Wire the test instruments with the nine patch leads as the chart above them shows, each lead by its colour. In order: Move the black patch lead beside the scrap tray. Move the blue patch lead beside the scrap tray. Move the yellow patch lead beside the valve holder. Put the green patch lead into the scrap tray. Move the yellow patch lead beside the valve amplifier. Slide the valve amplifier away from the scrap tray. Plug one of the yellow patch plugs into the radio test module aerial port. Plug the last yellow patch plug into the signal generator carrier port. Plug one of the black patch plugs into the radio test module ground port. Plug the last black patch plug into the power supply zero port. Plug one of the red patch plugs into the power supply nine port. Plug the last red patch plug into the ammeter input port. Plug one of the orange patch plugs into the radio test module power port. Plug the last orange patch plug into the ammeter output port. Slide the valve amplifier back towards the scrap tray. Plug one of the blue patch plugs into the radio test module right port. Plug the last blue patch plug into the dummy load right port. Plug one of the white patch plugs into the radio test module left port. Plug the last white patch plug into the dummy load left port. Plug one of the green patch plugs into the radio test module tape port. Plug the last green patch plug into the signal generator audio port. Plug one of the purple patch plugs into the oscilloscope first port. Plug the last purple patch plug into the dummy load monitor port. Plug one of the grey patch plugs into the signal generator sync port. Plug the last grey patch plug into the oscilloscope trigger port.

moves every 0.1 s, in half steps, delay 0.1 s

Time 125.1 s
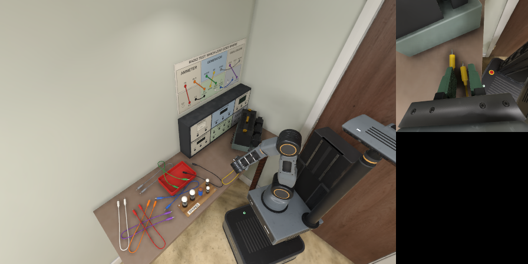C543 R583757458542560568585500447035e605657404

hold
hold
R500498500
R502488499
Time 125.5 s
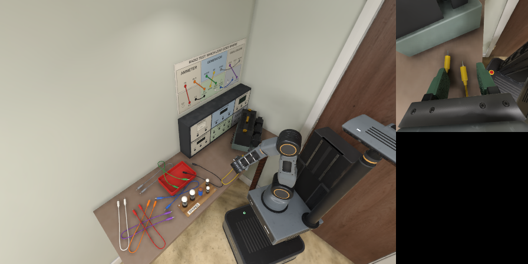C543 R583757458542560568585500447054e605657404

R504480499
R504484499
hold
hold
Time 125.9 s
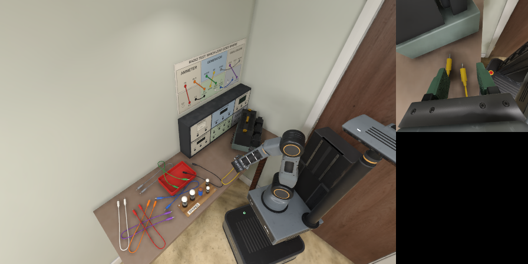C543 R584754458542560568585500447054e609656402

hold
R498500501500500500471
hold
hold
hold
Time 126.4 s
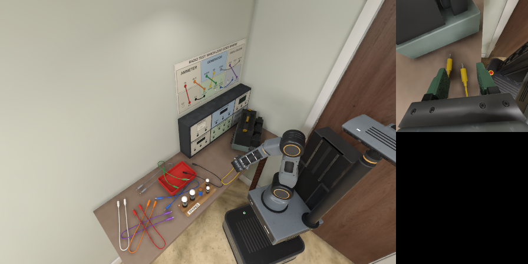C543 R584754458543560568585500447054e609656402

hold
hold
hold
hold
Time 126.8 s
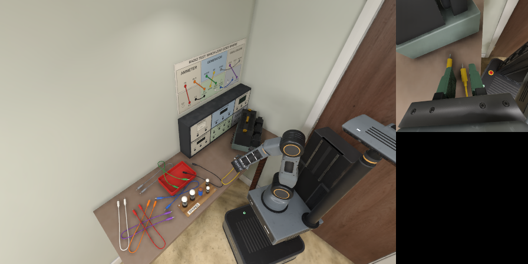C543 R584754458543560568585500447025e609656402

hold
hold
R498500501500498500500
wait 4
R498500501500498500500
hold
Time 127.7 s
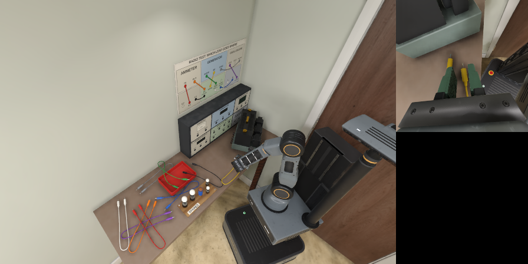C543 R583754458542560568585500448025e609656402

hold
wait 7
R500490500
R500476500
R500464500
